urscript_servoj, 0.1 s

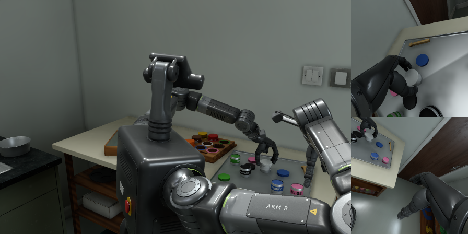R joints 119 60 -82 124 -90 81 -133, 416 -187 231, 0 0 -100, 94 34 0, 96, tips 15 -12 123, 21 106 124, 4 106 125, -13 107 122, -28 104 102. L joints 117 49 -122 97 71 -48 56, 587 260 49, 0 0 -100, -100 3 0, 57, tips 15 -11 124, 24 -83 125, 7 -83 125, -10 -41 57, -22 -40 52. Torso joints 238. Base. Camera -221 -781 646, 34 89 -29, 93 -36 -1
servoj([2.0842, 1.0499, -1.4288, 2.1588, -1.5722, 1.4148, -2.3297]) # right
rq_move(0) # right
set_thumb([0.015, -0.012, 0.123]) # right
set_index([0.021, 0.106, 0.124]) # right
set_middle([0.004, 0.106, 0.125]) # right
set_ring([-0.013, 0.107, 0.122]) # right
set_little([-0.028, 0.104, 0.102]) # right
servoj([2.0355, 0.8523, -2.1308, 1.6860, 1.2420, -0.8347, 0.9836]) # left
rq_move(104) # left
set_thumb([0.015, -0.011, 0.124]) # left
set_index([0.024, -0.083, 0.125]) # left
set_middle([0.007, -0.083, 0.125]) # left
set_ring([-0.010, -0.041, 0.057]) # left
set_little([-0.022, -0.040, 0.052]) # left
set_torso([0.238])
set_base([0.000, 0.000, 0.0000])

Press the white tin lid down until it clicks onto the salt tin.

rq_move(98) # left
set_thumb([0.015, -0.009, 0.124]) # left
set_index([0.024, -0.084, 0.125]) # left
set_middle([0.007, -0.084, 0.125]) # left
set_ring([-0.010, -0.041, 0.062]) # left
set_little([-0.021, -0.040, 0.056]) # left
set_base([0.000, 0.000, -0.0002])
